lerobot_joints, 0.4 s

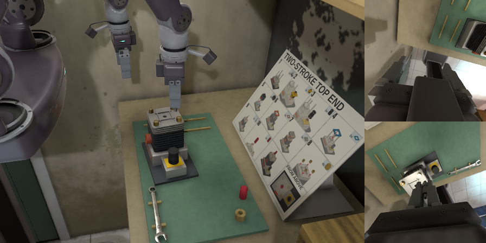R joints -29 27 31 86 -1 36 -139, 423 9 232, 0 -1 -100, -21 -98 1, 15. L joints 18 11 35 124 -1 11 -12, 301 267 220, 0 0 -100, 9 -100 0, 94. Torso joints 858. Base. Camera 291 -697 677, 17 80 -58, 98 -21 0
{"right_j1.pos": -28.8, "right_j2.pos": 27.5, "right_j3.pos": 30.7, "right_j4.pos": 86.3, "right_j5.pos": -0.5, "right_j6.pos": 35.6, "right_j7.pos": -138.7, "right_grip.pos": 16, "left_j1.pos": 17.8, "left_j2.pos": 10.6, "left_j3.pos": 35.1, "left_j4.pos": 123.6, "left_j5.pos": -0.6, "left_j6.pos": 10.6, "left_j7.pos": -11.9, "left_grip.pos": 100, "t1.pos": 857.9, "forward.pos": 0.0, "left.pos": 0.0, "turn_left.pos": 0.0}

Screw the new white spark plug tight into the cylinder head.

{"right_j1.pos": -35.7, "right_j2.pos": 31.1, "right_j3.pos": 31.4, "right_j4.pos": 84.1, "right_j5.pos": 0.0, "right_j6.pos": 33.5, "right_j7.pos": -159.3, "right_grip.pos": 10, "left_j1.pos": 17.8, "left_j2.pos": 10.7, "left_j3.pos": 35.0, "left_j4.pos": 123.5, "left_j5.pos": -0.5, "left_j6.pos": 10.6, "left_j7.pos": -12.0, "left_grip.pos": 100, "t1.pos": 858.0, "forward.pos": -0.1, "left.pos": -0.1, "turn_left.pos": 0.0}
